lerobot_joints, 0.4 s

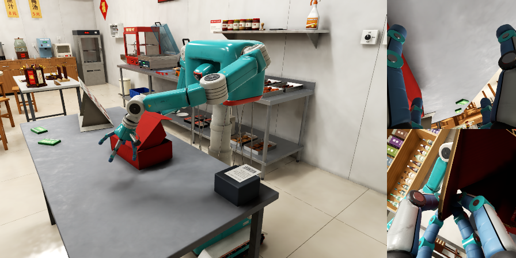R joints 1 17 -27 100 -43 35 -91, 408 -55 176, 48 81 33, -22 48 -85, 2, tips 0 -12 120, 7 0 123, 0 4 124, -12 0 122. L joints 69 31 -70 57 81 -51 -90, 646 131 105, 34 -32 -88, 62 78 -4, 126, tips 0 73 123, 73 0 123, 0 -73 123, -73 0 123. Torso joints 510. Base. Camera 913 1084 547, -52 -78 -35, -83 56 -1
{"right_j1.pos": 0.5, "right_j2.pos": 16.9, "right_j3.pos": -27.2, "right_j4.pos": 99.9, "right_j5.pos": -42.7, "right_j6.pos": 34.6, "right_j7.pos": -91.1, "right_grip.pos": 2, "right_thumb_x.pos": 0.0, "right_thumb_y.pos": -11.5, "right_thumb_z.pos": 120.5, "right_index_x.pos": 6.7, "right_index_y.pos": 0.0, "right_index_z.pos": 122.6, "right_middle_x.pos": 0.0, "right_middle_y.pos": 4.2, "right_middle_z.pos": 124.2, "right_ring_x.pos": -12.5, "right_ring_y.pos": 0.0, "right_ring_z.pos": 121.9, "left_j1.pos": 69.2, "left_j2.pos": 30.7, "left_j3.pos": -70.3, "left_j4.pos": 56.7, "left_j5.pos": 81.0, "left_j6.pos": -51.4, "left_j7.pos": -90.5, "left_grip.pos": 100, "left_thumb_x.pos": 0.0, "left_thumb_y.pos": 72.9, "left_thumb_z.pos": 123.1, "left_index_x.pos": 72.9, "left_index_y.pos": 0.0, "left_index_z.pos": 122.9, "left_middle_x.pos": 0.0, "left_middle_y.pos": -72.8, "left_middle_z.pos": 123.1, "left_ring_x.pos": -72.9, "left_ring_y.pos": 0.0, "left_ring_z.pos": 122.9, "t1.pos": 509.6, "forward.pos": 0.0, "left.pos": 0.0, "turn_left.pos": 0.0}

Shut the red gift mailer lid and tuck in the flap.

{"right_j1.pos": 8.2, "right_j2.pos": 8.6, "right_j3.pos": -20.3, "right_j4.pos": 84.7, "right_j5.pos": -40.1, "right_j6.pos": 50.7, "right_j7.pos": -105.5, "right_grip.pos": 0, "right_thumb_x.pos": -1.0, "right_thumb_y.pos": -6.4, "right_thumb_z.pos": 118.2, "right_index_x.pos": -14.9, "right_index_y.pos": 0.0, "right_index_z.pos": 107.5, "right_middle_x.pos": 0.0, "right_middle_y.pos": -21.3, "right_middle_z.pos": 105.4, "right_ring_x.pos": 6.6, "right_ring_y.pos": 3.0, "right_ring_z.pos": 109.9, "left_j1.pos": 66.4, "left_j2.pos": 26.6, "left_j3.pos": -73.2, "left_j4.pos": 53.8, "left_j5.pos": 80.1, "left_j6.pos": -46.9, "left_j7.pos": -89.4, "left_grip.pos": 100, "left_thumb_x.pos": 0.0, "left_thumb_y.pos": 72.3, "left_thumb_z.pos": 122.8, "left_index_x.pos": 72.5, "left_index_y.pos": 0.0, "left_index_z.pos": 122.8, "left_middle_x.pos": 0.0, "left_middle_y.pos": -73.6, "left_middle_z.pos": 123.0, "left_ring_x.pos": -72.8, "left_ring_y.pos": 0.0, "left_ring_z.pos": 123.0, "t1.pos": 509.8, "forward.pos": 0.1, "left.pos": 0.0, "turn_left.pos": 0.0}
